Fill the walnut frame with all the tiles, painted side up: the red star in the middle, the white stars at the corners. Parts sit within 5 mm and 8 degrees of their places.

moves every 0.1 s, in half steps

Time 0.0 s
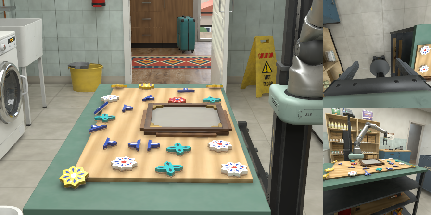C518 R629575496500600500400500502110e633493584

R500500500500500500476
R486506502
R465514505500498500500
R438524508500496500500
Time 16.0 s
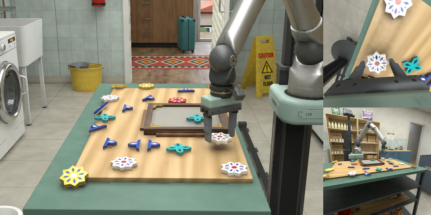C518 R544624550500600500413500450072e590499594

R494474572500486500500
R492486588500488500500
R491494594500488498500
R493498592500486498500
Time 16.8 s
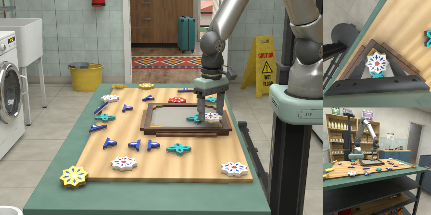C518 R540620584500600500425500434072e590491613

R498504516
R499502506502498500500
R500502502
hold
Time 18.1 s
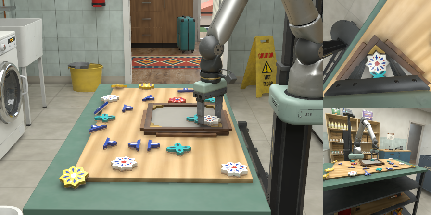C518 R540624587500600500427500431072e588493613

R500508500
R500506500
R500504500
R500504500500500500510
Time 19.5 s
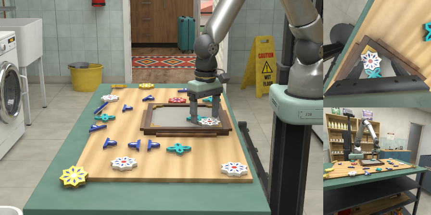C518 R534622583500600500420500440070e586494610

R414494448500530500500
R409500443500530500500
R407500443500530502500
R409500443500528502500
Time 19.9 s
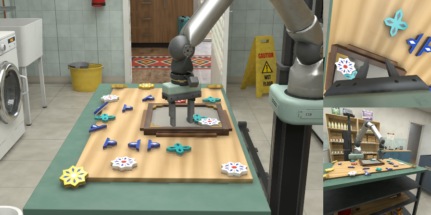C518 R514621571500600500408500460049e576504602

R409500443500528500500
R407502443500530500500
R409502443498530502500
R418504448498528502500
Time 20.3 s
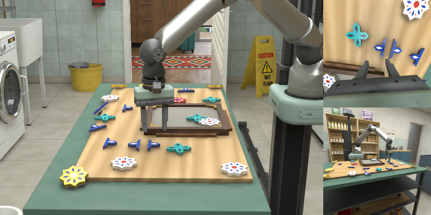C518 R497621560501600501402501479049e565520593

R429508458500528502500
R448514468500526502500
R467516479500520502500
R483512490500512502500
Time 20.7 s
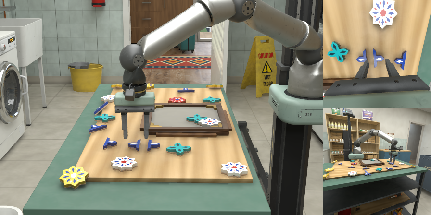C518 R482624551500600500400500501049e558534588

R492510497
R498504500
hold
hold
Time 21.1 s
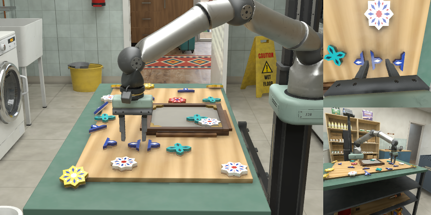C518 R482625550500600500400500502049e558536588

R500506500500502500500
R500514500
R500518500
R500516500
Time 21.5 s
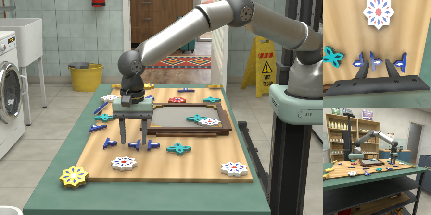C518 R482628550500600500400500503049e557537587

R500510500
R500506500
hold
hold
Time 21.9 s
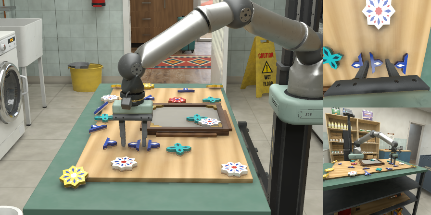C518 R482629550500600500400500503049e557538587

R500500500498502500460
R500500500498502500460
R500500500500500500462
hold
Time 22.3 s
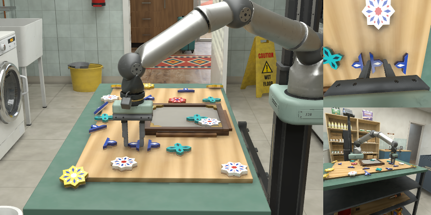C518 R482629550500600500400500504034e557537587

hold
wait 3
R502480502
R505462507
R521456523
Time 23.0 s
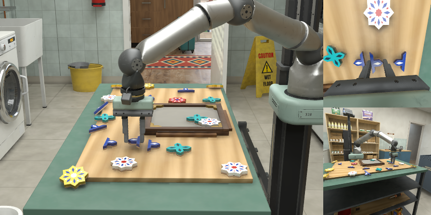C518 R482627551500600500400500504034e558534588

R539464540
R558474559
R569486570
R574494575
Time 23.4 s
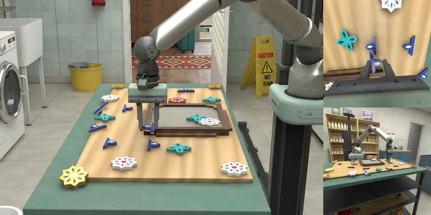C518 R494620563500600499400500504034e567517595

R576498575e548434529
R576500575e546442529
R575500573e542448534
R574500577e541452538
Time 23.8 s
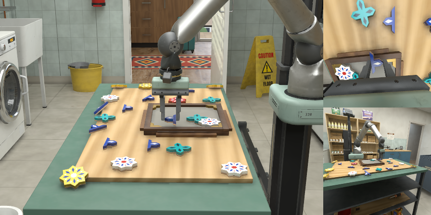C518 R508619578500600499400500504034e577503602

R576500575e541456540
R575500573
R574500575
R574500575
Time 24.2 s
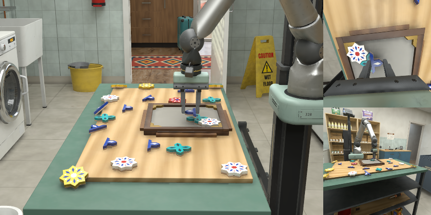C518 R525619595500600499400500504034e586494611

R572500575
R566502566
R557506556
R541510540
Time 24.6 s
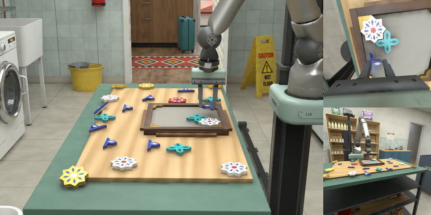C518 R540620610500600499400500504034e594488619

R525510526
R512508514
R505506505
R500504500
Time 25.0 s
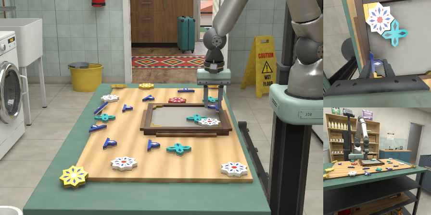C518 R545622616500600500400500504034e595488621

hold
hold
hold
R500502500
R500506500
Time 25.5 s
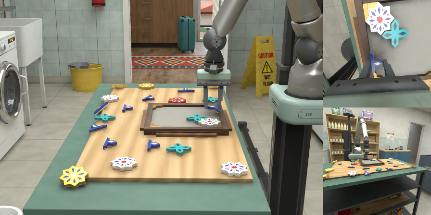C518 R545623615500600500400500504034e594488621

R500508500
R500508500
R500508500
R500508500
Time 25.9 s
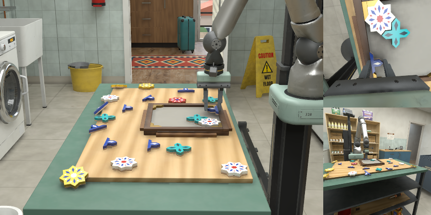C518 R545624616500600500400500504034e593489620

R500506500
R500504500
R500502500500500500510
R500500500500500500509
